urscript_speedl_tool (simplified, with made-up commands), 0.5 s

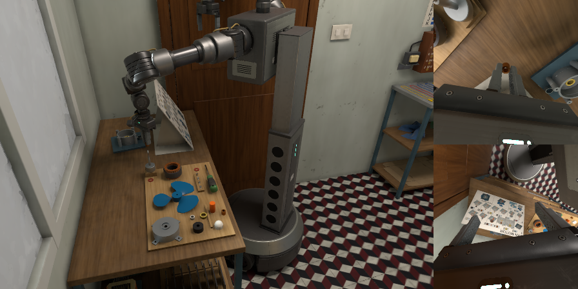R -45 308 1590, 1 100 0, 70 -1 -71, 110. L -339 737 1258, 1 100 0, -77 0 63, 15. Base. Camera 842, -1 52 86, 100 2 0

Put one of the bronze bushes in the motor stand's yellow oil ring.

right: speedl(in_tool([0.000, 0.000, 0.000, 0.00, 0.00, 0.00]), a=5)
right: rq_move(0)
left: speedl(in_tool([-0.032, 0.229, -0.019, 0.00, 0.00, 0.00]), a=5)
left: rq_move(228)
set_base([0.000, 0.000, 0.000])
